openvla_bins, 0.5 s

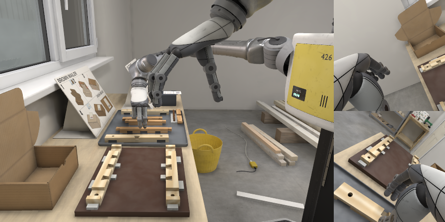R -100 48 1031, 0 95 31, 3 31 -95, 40, tips 14 23 135, 26 79 136, 7 79 135, -11 43 72. L 39 -29 476, -1 95 31, 98 -6 21, 104, tips 9 10 133, 25 -112 135, 6 -113 135, -11 -113 131. Base. Camera 448, 1 -95 -31

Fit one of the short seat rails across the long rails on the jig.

127 131 126 127 129 128 98 128 128 128 128 128 128 128 128 128 128 128 128 128 128 128 128 128 128 255 128 128 128 128 128 128 128 128 128 128 128 128 128 128 128
